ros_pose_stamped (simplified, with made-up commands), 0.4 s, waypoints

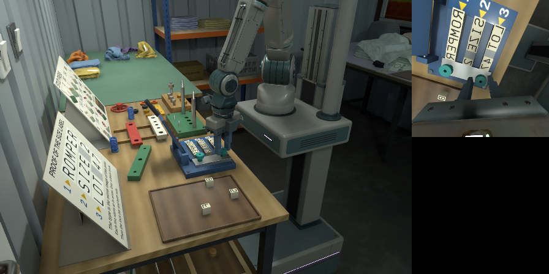R 366 164 60, 0 0 -100, -94 -35 0, 33. Base. Camera 760 982 569, -34 -82 -46, -92 39 -1
pose: {position: {x: 0.3656, y: 0.1643, z: 0.0602}, orientation: {x: 0.822, y: -0.569, z: 0.002, w: 0.000}}
gripper: {position: 0.0333}
base: {forward: 0.0000, left: 0.0000, turn_left: 0.000}

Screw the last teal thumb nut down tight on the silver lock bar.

pose: {position: {x: 0.3661, y: 0.1648, z: 0.0606}, orientation: {x: 0.992, y: -0.125, z: 0.002, w: -0.001}}
base: {forward: -0.0001, left: 0.0000, turn_left: 0.000}
